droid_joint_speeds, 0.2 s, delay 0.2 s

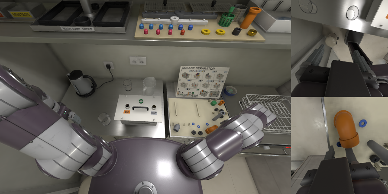R joints 59 71 23 61 0 26 -158, 295 -578 16, 0 0 -100, 99 15 0, 37. L joints 54 -5 20 125 1 40 -54, 218 398 358, 1 0 -100, 0 -100 0, 94. Torso joints 940. Base. Camera 12 0 904, 55 2 -83, 3 -100 0

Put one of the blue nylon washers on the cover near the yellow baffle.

[0.00, 0.17, -0.05, -0.14, 0.00, 0.03, 0.00, 0.61, -0.02, -0.01, 0.00, 0.01, -0.01, 0.00, 0.02, 0.00, 0.000, 0.000, 0.000, 0.00]
